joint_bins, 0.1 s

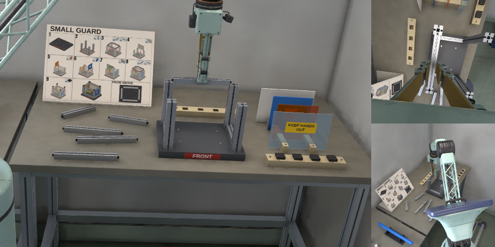R joints 49 42 82 -1 55 42, 613 -672 225, 0 -2 -100, -100 1 0, 19. Torso joints 161. Base. Camera -1126 -400 888, 89 -12 -44, -9 -99 9

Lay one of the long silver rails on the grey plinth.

128 128 128 128 127 128 0 128 128 128 128
